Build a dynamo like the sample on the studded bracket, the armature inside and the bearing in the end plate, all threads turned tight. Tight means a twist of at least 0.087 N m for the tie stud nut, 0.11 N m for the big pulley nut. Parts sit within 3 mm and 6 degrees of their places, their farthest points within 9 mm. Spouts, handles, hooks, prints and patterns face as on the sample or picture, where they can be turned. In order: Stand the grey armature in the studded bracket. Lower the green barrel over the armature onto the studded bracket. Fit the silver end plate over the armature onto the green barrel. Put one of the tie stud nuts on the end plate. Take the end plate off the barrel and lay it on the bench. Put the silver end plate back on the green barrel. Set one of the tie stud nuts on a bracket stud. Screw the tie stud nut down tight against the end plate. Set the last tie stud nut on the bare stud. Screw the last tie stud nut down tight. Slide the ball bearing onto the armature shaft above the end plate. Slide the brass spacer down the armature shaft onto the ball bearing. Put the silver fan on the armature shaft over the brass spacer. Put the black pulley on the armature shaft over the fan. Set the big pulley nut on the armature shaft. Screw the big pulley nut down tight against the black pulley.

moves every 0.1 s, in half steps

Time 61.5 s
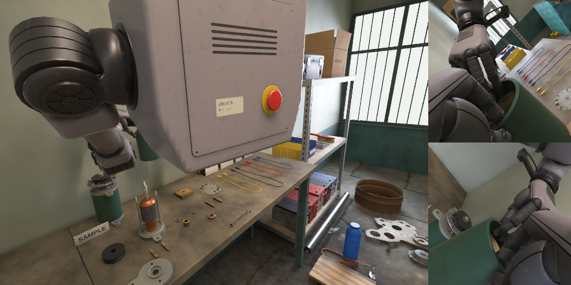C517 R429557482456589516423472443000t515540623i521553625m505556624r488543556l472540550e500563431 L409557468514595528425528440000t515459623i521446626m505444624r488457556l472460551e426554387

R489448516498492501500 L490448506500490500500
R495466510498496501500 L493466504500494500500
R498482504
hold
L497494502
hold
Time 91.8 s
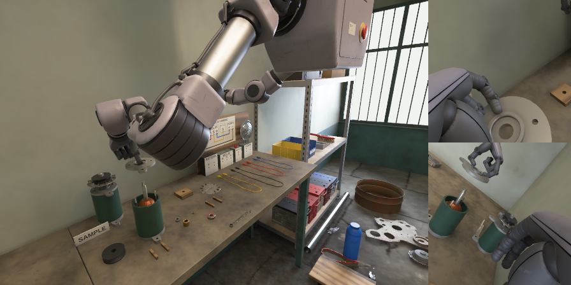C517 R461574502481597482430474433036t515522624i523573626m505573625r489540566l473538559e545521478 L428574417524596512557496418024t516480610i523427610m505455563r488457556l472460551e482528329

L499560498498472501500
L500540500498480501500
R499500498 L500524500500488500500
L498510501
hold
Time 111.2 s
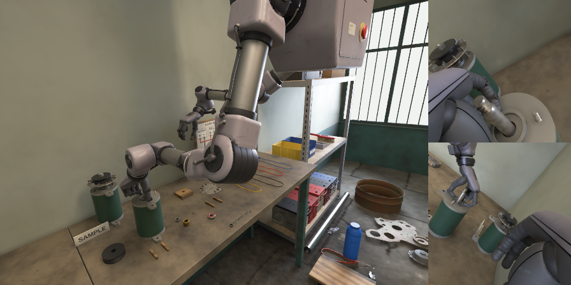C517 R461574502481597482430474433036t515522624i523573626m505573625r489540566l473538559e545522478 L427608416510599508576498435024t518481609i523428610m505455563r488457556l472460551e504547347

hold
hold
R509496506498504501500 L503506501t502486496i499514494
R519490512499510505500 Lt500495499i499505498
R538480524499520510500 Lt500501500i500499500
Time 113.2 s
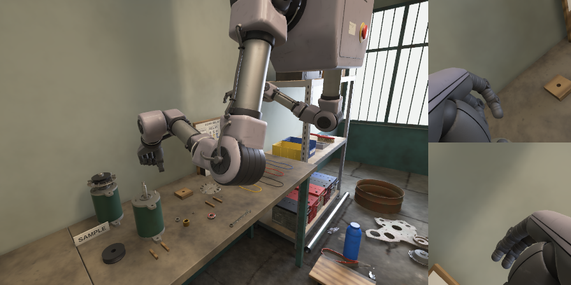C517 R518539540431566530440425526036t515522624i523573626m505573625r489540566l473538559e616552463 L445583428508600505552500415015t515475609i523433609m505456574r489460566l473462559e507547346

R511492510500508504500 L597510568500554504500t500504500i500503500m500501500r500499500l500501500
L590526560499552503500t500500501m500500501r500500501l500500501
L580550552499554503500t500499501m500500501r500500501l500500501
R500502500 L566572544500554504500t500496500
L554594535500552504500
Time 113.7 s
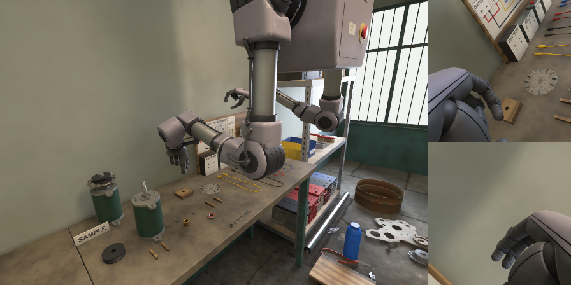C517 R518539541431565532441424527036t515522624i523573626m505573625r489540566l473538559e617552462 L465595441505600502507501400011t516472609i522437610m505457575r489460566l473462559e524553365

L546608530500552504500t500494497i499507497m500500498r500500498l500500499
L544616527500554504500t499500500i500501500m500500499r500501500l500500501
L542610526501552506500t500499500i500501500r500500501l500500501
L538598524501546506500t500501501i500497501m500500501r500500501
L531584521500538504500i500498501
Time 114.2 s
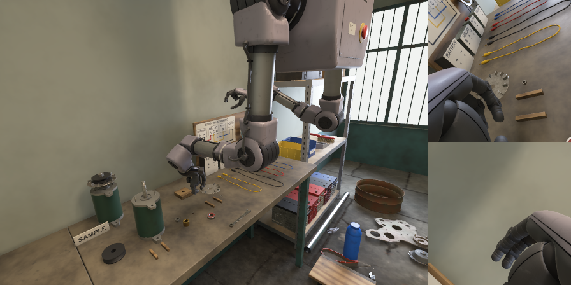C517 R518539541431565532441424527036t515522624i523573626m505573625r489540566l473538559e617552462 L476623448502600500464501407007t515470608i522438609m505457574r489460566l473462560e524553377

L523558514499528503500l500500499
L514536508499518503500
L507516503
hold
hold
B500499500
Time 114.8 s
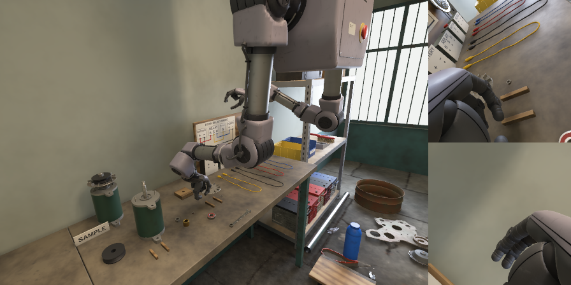C517 R518539541431565532441424527036t515522624i523573626m505573625r489540566l473538559e617552462 L479630450500600500454500411008t515470608i522437610m505456574r489460566l473462559e522553383

B501490497
B503475493
B506459488
B507450486
B507449485
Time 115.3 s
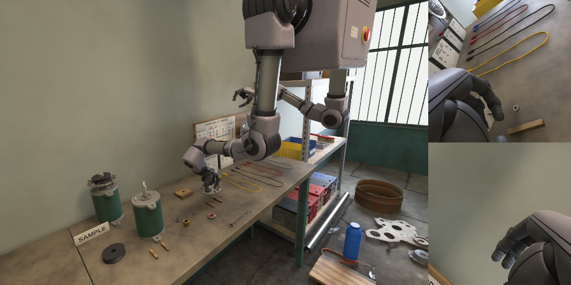C517 R534539556432565534442424529036t515522624i523573626m505573625r489540566l473538559e628552472 L491630467500600500451500413008t515470608i522437610m505456574r489460566l473462559e531553395

B505457488
B504469491
R499500498
L494500494
hold
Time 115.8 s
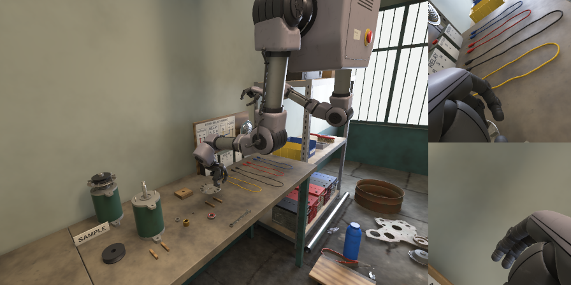C517 R544539564432565535443424530036t515522624i523573626m505573625r489540566l473538559e638552481 L499630476500600499449500414008t515470608i522437610m505456574r489460566l473462559e539553407

hold
hold
hold
hold
L500508500500498500500
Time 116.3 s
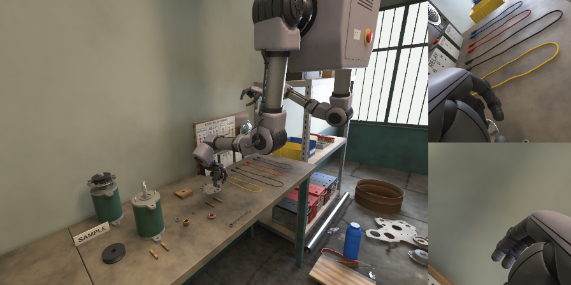C517 R544539564433565535442424530036t515522624i523573626m505573625r489540566l473538559e638552481 L499630476500600500449500414008t515470608i522437610m505456574r489460566l473462559e539553406

L500518500500494500500
L502534499500490500500
L503546501500486500500
L501552502501486502500
L501548502501490502500
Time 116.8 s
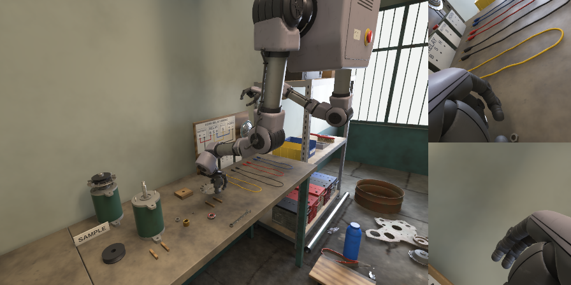C517 R544539564433565535442424530036t515522624i523573626m505573625r489540566l473538559e638552481 L499640476500600500458500409008t515470608i522437610m505456574r489460566l473462559e538553408

L500540500
L500530500
L500518500
L500510500
hold
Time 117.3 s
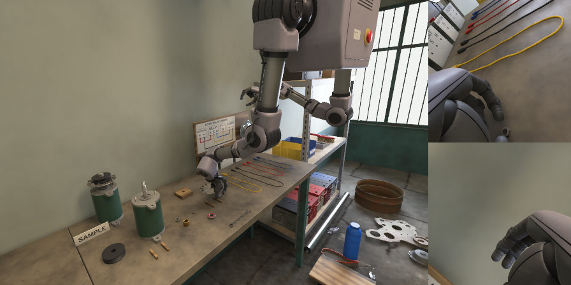C517 R544539564433565535442424530036t515522624i523573626m505573625r489540566l473538559e638552481 L499645476499600500459499409009t516471608i522437610m505456574r489460566l473462559e535552410

Lt500496501i500504500
Lt499494501i499505500
Lt499494500i499505500
Li499505500
Lt500497500i500505500
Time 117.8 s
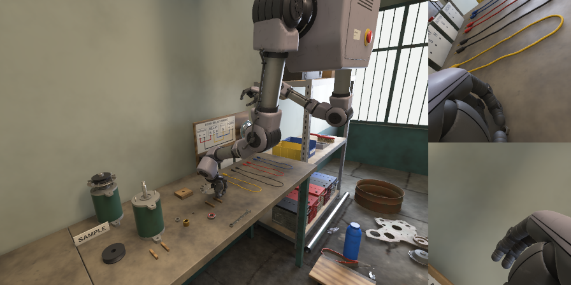C517 R544539564433565535442424530036t515522624i523573626m505573625r489540566l473538559e638552481 L499646476499600499459499409000t516464608i522444610m505456574r489460566l473462559e535552411

Lt500498500i500505499
Lt500502500i500502499
Lt500499498i500504497m500500498r500500498l500500498
Lm500500497r500500497
Lt501497499i500505498m500500497r500500497l500500497
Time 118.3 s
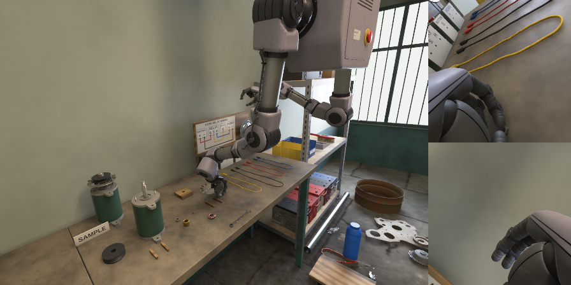C517 R544539564433565535442424530036t515522624i523573626m505573625r489540566l473538559e638552481 L499646477500600500459500409000t515465608i522445609m505456572r489460564l473462557e535552411

Lm500500497r500500497
Lm500500497r500500497l500500498
Lm500500497r500500497l500500498
L500500496
L500498496m500500497r500499498l500499498
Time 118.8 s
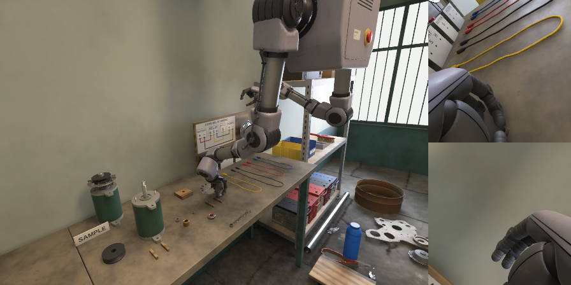C517 R544539564433565535442424530036t515522624i523573626m505573625r489540566l473538559e638552481 L499646476500600500459500409000t516464608i522445610m505456568r489460560l473462554e535552410

L498490497
L497476495
L492458491500496500500t500496498i500504498m500499498r500499498l500499499
L483438484497492499500t500497499i500502499m500499500r500499500l500499500
L471420471497486499500m500500501r500500501l500500501
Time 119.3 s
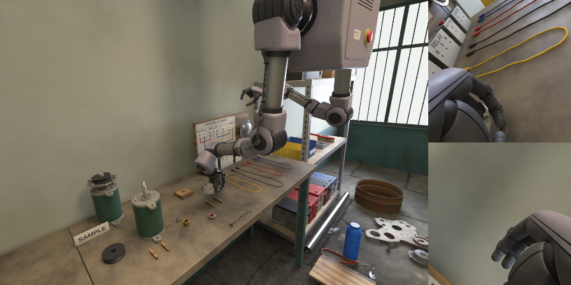C517 R544539564433565535442424530036t515522624i523573626m505573625r489540566l473538559e638552481 L497635474500600499462499407000t516465608i521446610m505455565r488458558l472461553e538553405

L457406460496482500500m500501502
L448396449493478500500t500497498i500503498
L443392448493476500500t500496498i499504498m500500501
L442392446493476500500m500499500
L444392445493476500500t501495498i500505498m500499499r500499499l500500499
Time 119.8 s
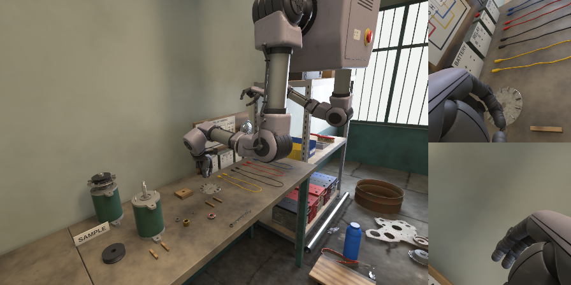C517 R544539564432565535442424530036t515522624i523573626m505573625r489540566l473538559e638552481 L484609461500600494481494402000t515465608i521446610m505456567r488459559l473461554e537553389

L444394445493476500500m500500498
L441392445493474500500m500500498l500499499
L437400442494474501500r500500499l500499499
L433410440494472501500
L424430432496468500500
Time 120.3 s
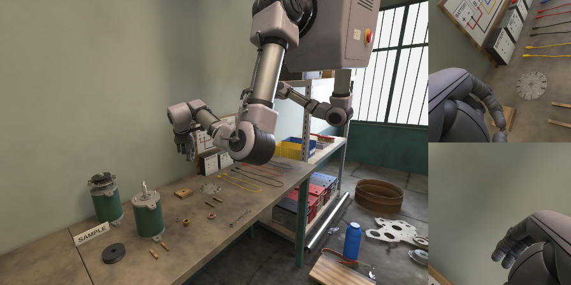C517 R544539564432565535442424530036t515522624i523573626m505573625r489540566l473538559e638552481 L468583446501599488505488401000t515465608i521446611m505456565r488458558l472460552e518545367

L414456428498464501500
L407478420499460503500t501496498i500504497m500500501
L401492417500458504500r500500501l500501501
L394498417503456505500t501497499i500503498m500500502r500501502l500501502
L391500421506454506500i500504498
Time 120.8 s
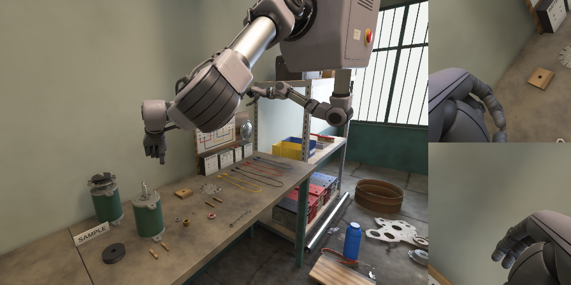C517 R544539564432565535442424530036t515522624i523573626m505573625r489540566l473538559e638552481 L443579425503599490541489409000t515465608i521446610m505456566r488459559l473461554e495515342

L390502426509454506500t501496498
L391508432511456507500t501495498
L404526446513462506500i500505497m500500499r500499499l500500499
L427552460510470505500r500499498
L455578476507480503500m500500498l500499498
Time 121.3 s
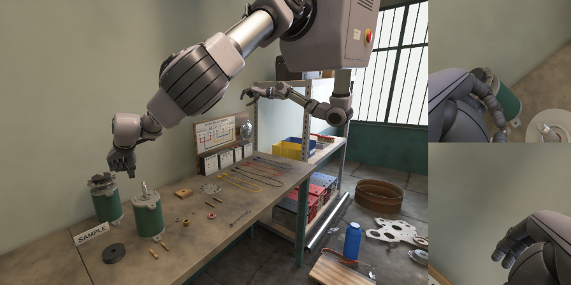C517 R544539564433565535442424530036t515522624i523573626m505573625r489540566l473538559e638552481 L419586411501600499568499427000t515465609i521446610m505456566r488458558l473461553e490507339

L479594489
L496586498501496502500
L502560503
L502536503498500501500
Lt501497498i500503498m500500501r500500501l500500501
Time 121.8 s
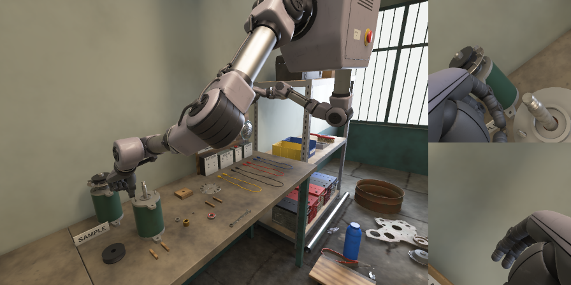C517 R544539564433565535442424530036t515522624i523573626m505573625r489540566l473538559e638552481 L418601411500600500570500429000t515465609i521446610m505456565r488458558l472460552e498526350

Lm500500502l500501502
Lt501496498r500501502
Lm500500502
L503502501
L504502502
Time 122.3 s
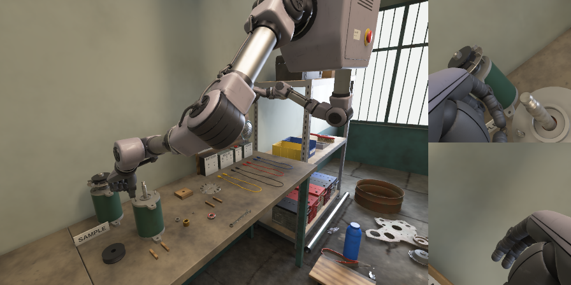C517 R544539564433565535442424530036t515522624i523573626m505573625r489540566l473538559e638552481 L418602411500600500570500429000t515465608i521446610m505456567r488459560l473461554e498526350

L506504506
L508504509
L508506509
L506506506
L504508502
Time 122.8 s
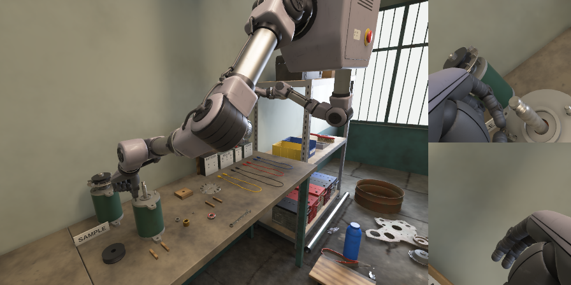C517 R544539564433565535442424530036t515522624i523573626m505573625r489540566l473538559e638552481 L420603413500600500570500429000t515465608i521446610m505456567r488459560l473461554e499528351

L503508501
L500508500500494500500
L500508500500484500500
L503510498500472500500t500497499r500500501l500500501
L505512497500458500500
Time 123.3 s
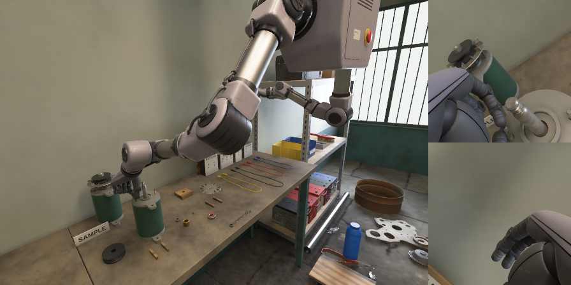C517 R543539564433565535442424530036t515522624i523573626m505573625r489540566l473538559e638552481 L420605412500600500579500439000t515464607i522445610m505456567r488459560l473461554e502531353

L505512497500450500500i500505497
L506512499501446502500i500505497r500500499l500500499
L506514499501452502500t501498501i500506497m500500499
L506514499500462500500m500500498r500499498l500500498
L506514499499476498500i499507496r500499498l500499499
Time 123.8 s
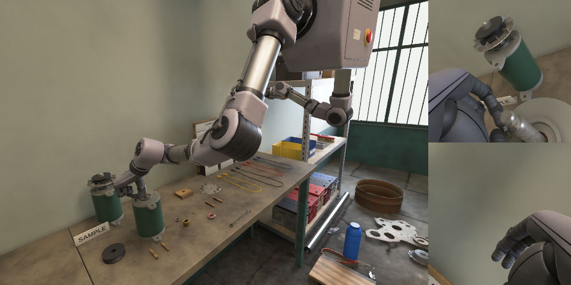C517 R543539564433565535443424530036t515522624i523573626m505573625r489540566l473538559e638552481 L420605412500600500597500474000t515462605i522445611m505456566r488458559l473461553e508537358

Lm500500498l500499499
L504514500500496500500t501499503
hold
hold
L504510500
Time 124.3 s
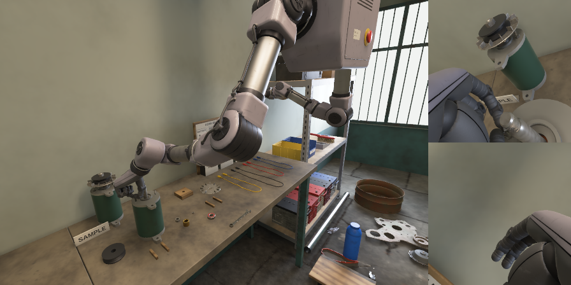C517 R543539564432565535443424530036t515522624i523573626m505573625r489540566l473538559e638552481 L420605412499600501597501476000t515462605i521446611m505456565r488458558l472460553e509538359

L504508500
L504504500
L504500500
L504498500
L503496498
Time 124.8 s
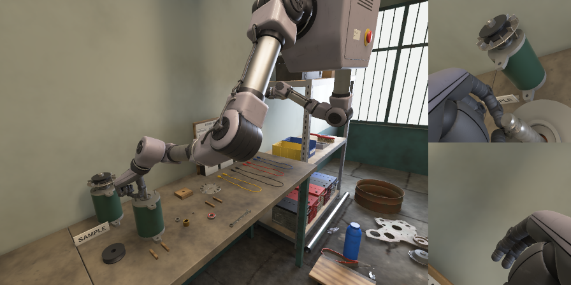C517 R543539564433565535442424530036t515522624i523573626m505573625r489540566l473538559e638552481 L420604412500600500597500477000t515463608i522445611m505456565r488458558l472460553e508537358

L502494499
L502494499500502500500i499507495r500500499
L503494501500512500500
L503496501500524500500
L500498500500538500500
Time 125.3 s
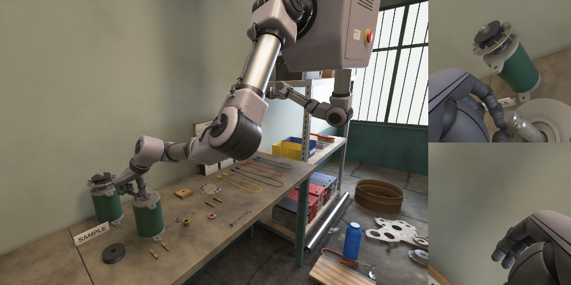C517 R544539564433565535442424530036t515522624i523573626m505573625r489540566l473538559e638552481 L421603412500600500594500466000t515464609i521446610m505456565r488458557l472460553e508535356

L498498501500546500500t502498499i500504497m500500501r500500501
L498498501500550500500m500500502r500501502l500501501
L498498501500550500500r500501503
L498500501500540500500m500500502
L498498501500530500500t500496499m500500501r500500501
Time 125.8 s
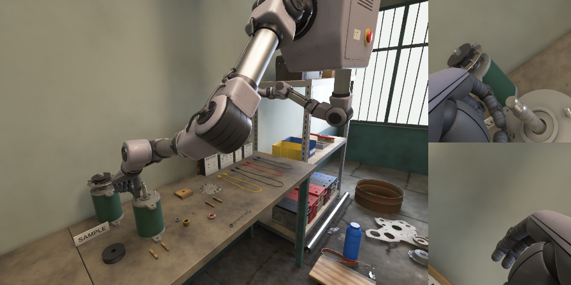C517 R544539564433565535442424530036t515522624i523573626m505573625r489540566l473538559e638552481 L420603412500600500573500432000t516464608i521446610m505456567r488459560l473461554e501529351

Lt500497499
hold
Ll500500501
hold
hold
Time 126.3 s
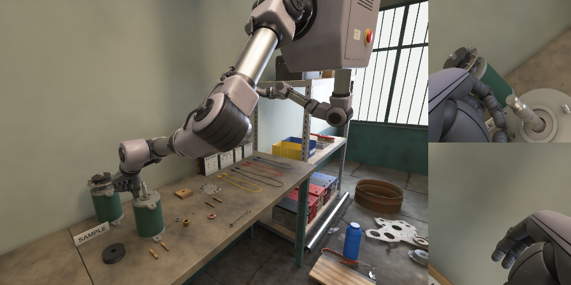C517 R544539564433565535442424530036t515522624i523573626m505573625r489540566l473538559e638552481 L420603412500600500570500429000t515464608i521447610m505456567r488459560l473461554e500528350

L500498500500498500500
L502496499500490500500
L507496496500474500500
L510500494500458500500
L512502493500450500500
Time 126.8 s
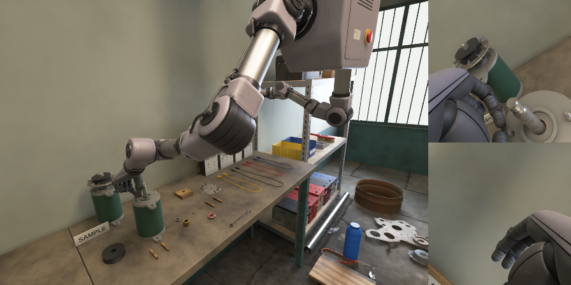C517 R544539564433565535442424530036t515522624i523573626m505573625r489540566l473538559e638552481 L422602411500600500584500446000t515464608i521447610m505456567r488459560l473461554e503529350

L512500493500446500500
L511500491500446500500
L511500491500444500500
L511500491500444500500t501497499
L510500494500446500500i500505497m500500499r500500499l500500499
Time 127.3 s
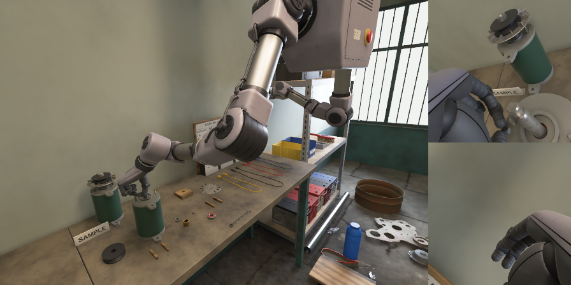C517 R544539564433565535442424530036t515522624i523573626m505573625r489540566l473538559e638552481 L425602409500600500600500491000t516463608i521448609m505456567r488459560l473461554e510536354

L509502492500448500500t501496499r500499499
L510502494500450500500t500497499m500500498r500499498l500499498
L508510493500462500500i500502500
L505518497499476498500
L502522499t500497499m500500499
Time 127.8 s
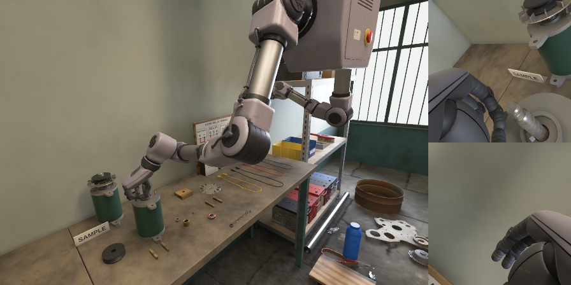C517 R544539564433565535442424530036t515522624i523573626m505573625r489540566l473538559e638552481 L427605407501600500597499525000t516461607i521450608m505456565r488458558l472460552e514542362

L500518500i500503499
L500514500498500501500
L502508499t501499500i500501500m500500501
Lt501498500m500500502r500501501l500501501
Li500501499m500500502r500501502l500501502
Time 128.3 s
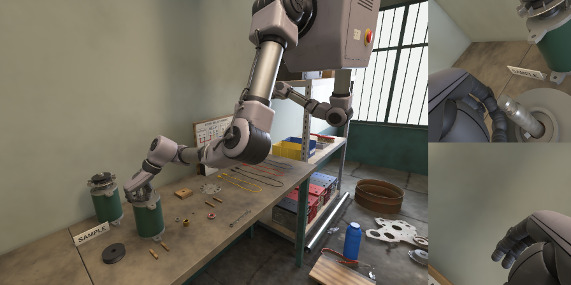C517 R544539564433565535442424530036t515522624i523573626m505573625r489540566l473538559e638552481 L427607407500600500597500525000t516461608i521450609m505456566r488458558l473461553e515543364

Lt500498499m500500502
Lt500500499i500498500m500501503r500501503l500501502
Lt500501500i500497501m500500505r500501505l500501504
Lt500504501i501492501m500500506r500501506l500501505
L499500498t500507500i501490500m500500505
L497500499500498500500t500508500i501491500
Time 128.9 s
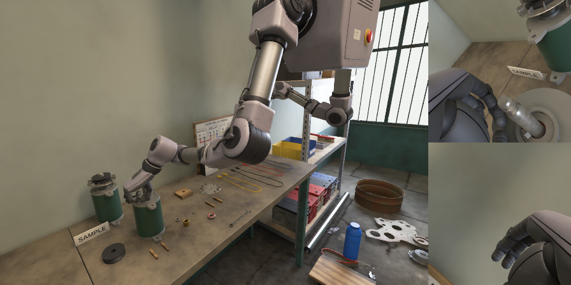C517 R544539564433565535442424530036t515522624i523573626m505573625r489540566l473538559e638552481 L427607407500600500597500525000t515465608i522443609m505456573r489460566l473462559e515543364

L500498500
L501494502
L500492500i500499500
L499492498
L500492500
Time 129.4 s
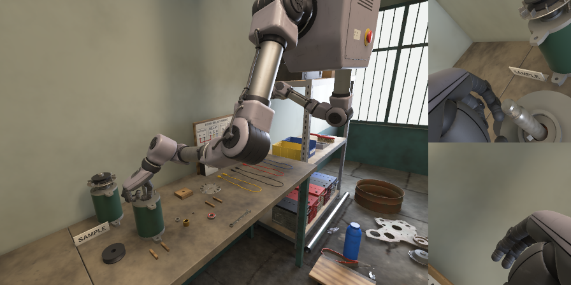C517 R544539564433565535442424530036t515522624i523573626m505573625r489540566l473538559e638552481 L426606407500600500597500526008t515470608i522437610m505456574r489460566l473462559e514542364

hold
L500496500
hold
hold
hold
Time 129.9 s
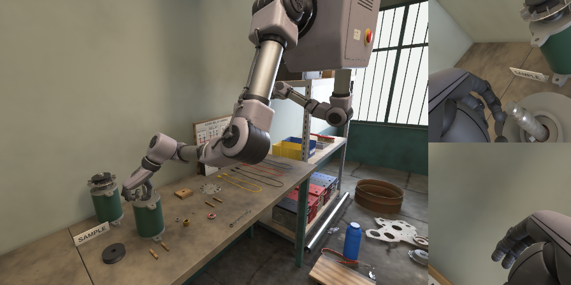C517 R544539564433565535442424530036t515522624i523573626m505573625r489540566l473538559e638552481 L426605407500600500597500526008t515470608i522437610m505456574r489460566l473462559e514542363

L503500505505492501500t500497500i500502500
L507498508508482502500i500502499m500500499
L513498513514470503500t500499500i500501500m500500501
L515496517518462503500t500499500i500501500m500501500
L514498520520460502500t501497499i500503499m500500498r500500498l500500498
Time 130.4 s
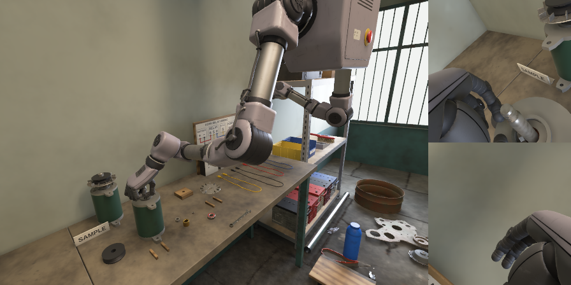C517 R544539564433565535442424530036t515522624i523573626m505573625r489540566l473538559e638552481 L429604411497599511589498546005t515468608i522439609m505457574r489460566l473462559e516544365

L511498519518464503500t500501500i500501500m500500499r500499500l500500501
L505502516511476503500t500498499i500502499r500500499l500500499
L501506513t500501501i500499501m500500501r500500501l500500501
L497508511m500500501
L497508507500500500500
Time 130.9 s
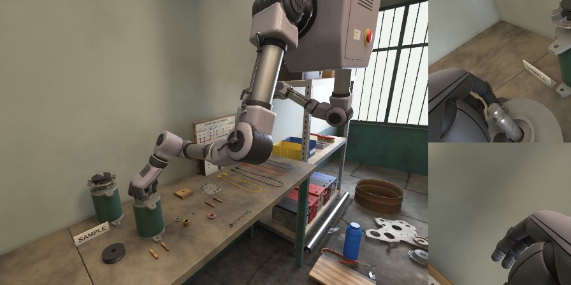C517 R544539564433565535442424530036t515522624i523573626m505573625r489540566l473538559e638552481 L429605414494598516581496558004t516467608i522440610m505457574r489460566l473462559e518546370

L499510503
L500510500
L501512502
L501514502
Li500498502
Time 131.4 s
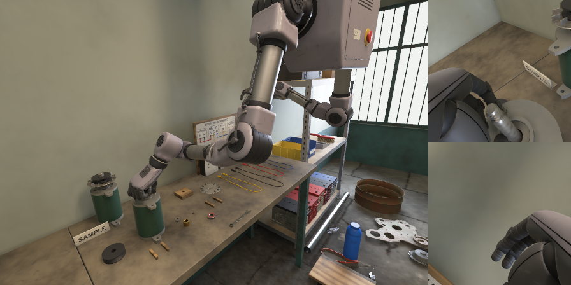C517 R543539564433565535442424530036t515522624i523573626m505573625r489540566l473538559e638552481 L429606414492598516581497559003t516468609i522442608m505457574r489460566l473462559e518546371

L504512502i500497502
Li500496503
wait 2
L504510502i500496503
L503506501t499500499
L503502501501498495500i500496503
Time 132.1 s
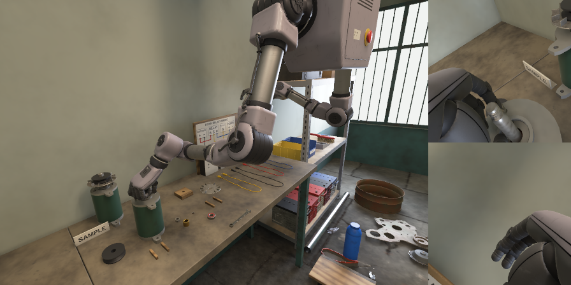C517 R544539564433565535442424530036t515522624i523573626m505573625r489540566l473538559e638552481 L429606415492598516581497559004t515468608i522440610m505457574r489460566l473462559e518547371

L501500502500496496500t500500499
L500498500501488497500t501500500
L500500500502484499500
L500502500500482500500t500500501i500499500
L500502500499486498500i500502498
